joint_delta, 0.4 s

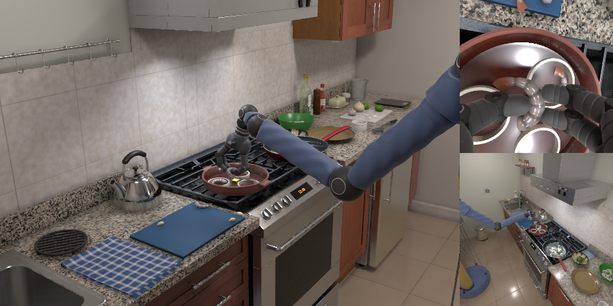R joints 32 23 45 75 18 -96 -29, 727 -913 1023, 31 -10 -94, 73 -61 31, 11, tips 0 -18 158, 15 15 160, -15 16 160. Torso joints 939. Base. Camera 868 1058 1780, -7 -94 -32, -100 8 -3

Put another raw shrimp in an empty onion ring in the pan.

R548576555358396533390489t500502499i500498499m500499500 B500500500
